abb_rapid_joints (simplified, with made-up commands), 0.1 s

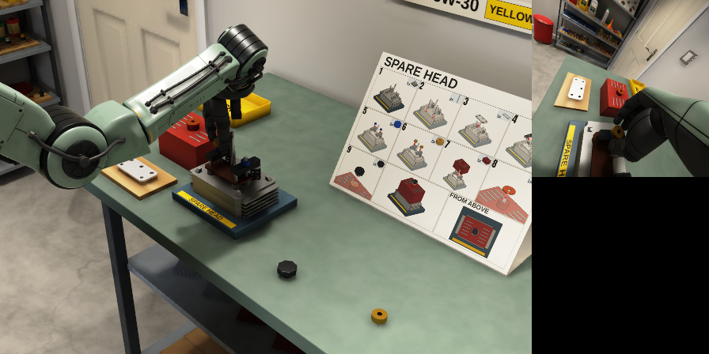R joints -7 39 67 32 -87 -59, 724 201 140, 0 0 -100, 35 94 0, 29, tips 20 33 149, 31 81 150, 8 80 150, -14 50 69. Torso joints 752. Base. Camera 111 -810 785, 49 69 -53, 81 -58 0
MoveAbsJ [-7.2,38.9,66.6,32.3,-86.6,-58.5], v10, fine, tool0;
g_MoveTo 28.9;
Set_thumb [19.7,32.8,148.7];
Set_index [31.2,81.3,150.3];
Set_middle [8.2,80.3,149.8];
Set_ring [-13.5,50.4,68.6];
Set_torso [752.1];
Set_base [0.0,0.0,0.0];

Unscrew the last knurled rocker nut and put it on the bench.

MoveAbsJ [-8.6,34.5,74.7,26.6,-82.8,-44.5], v400, fine, tool0;
Set_thumb [19.9,32.5,148.7];
Set_index [31.1,81.2,150.3];
Set_middle [8.2,80.8,149.8];
Set_ring [-13.5,49.3,75.4];
